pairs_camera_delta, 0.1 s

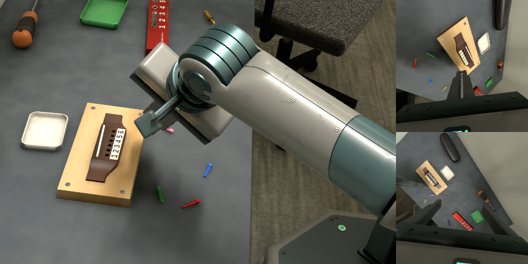R -194 -309 958, -11 77 63, -65 -54 54, 128. L -67 -15 948, -35 23 91, -74 -66 -12, 7. Camera 669, 11 -77 -63

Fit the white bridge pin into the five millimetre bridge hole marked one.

R: position x=+0 y=+0 z=+0 rotation rx=+0.0 ry=-0.1 rz=+0.1 | L: position x=-20 y=-5 z=-19 rotation rx=-19.0 ry=-0.7 rz=+21.6 grip=+1
